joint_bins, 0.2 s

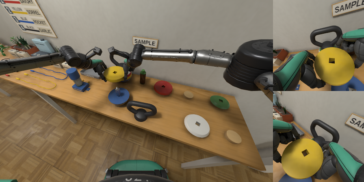R joints 99 19 -101 85 61 -51 84, 595 78 133, -2 33 -94, 100 4 -1, 42, tips 5 8 124, 13 85 125, 6 45 62, -10 43 56, -22 42 50. L joints 103 59 -105 102 70 -42 64, 586 182 135, 1 -34 -94, -100 -5 1, 43, tips 12 -7 124, 13 -85 125, 6 -45 63, -10 -43 56, -22 -42 51. Torso joints 247. Base. Head 0 41. Camera 139 1 496, 66 0 -75, 0 -100 0

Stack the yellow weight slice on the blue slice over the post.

128 128 128 128 128 128 128 72 128 128 128 128 128 128 128 128 128 128 128 128 128 128 128 128 128 128 128 128 128 128 74 128 128 128 128 128 128 128 128 128 128 128 128 128 128 128 128 128 128 128 128 128
